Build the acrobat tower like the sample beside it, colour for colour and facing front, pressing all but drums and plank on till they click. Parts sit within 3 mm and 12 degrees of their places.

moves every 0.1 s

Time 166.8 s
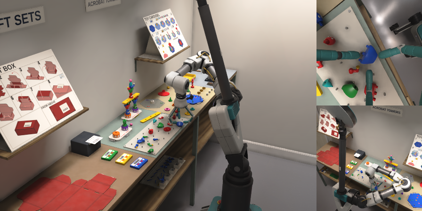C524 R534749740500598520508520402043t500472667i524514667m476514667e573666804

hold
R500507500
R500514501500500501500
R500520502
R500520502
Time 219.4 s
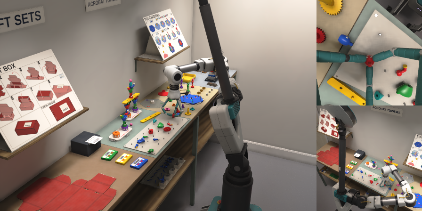C524 R525750764500600500464500407015t500487667i513507667m488508667e600674811

R478481487500479500500e475485494
R475481485500477500500e473483493
R472483484500475500500
R472483484500474500500
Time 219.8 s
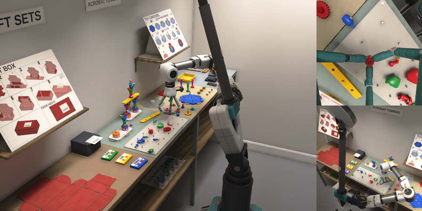C524 R518745761500600500487500401015t500487667i513507667m488508667e592669809

R471484484500474500500
R472485484500473500500
R472486484500473500500
R472487484500473500500
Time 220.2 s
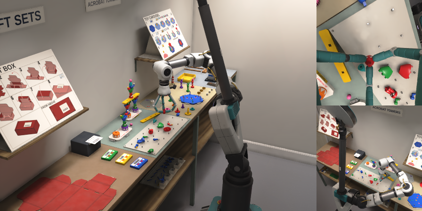C524 R509741756501600500515500401015t500487667i513507667m488508667e582665806

R472487484500474500500
R472487484500474500500
R472487484500474500500
R471487484500473501500e472493488
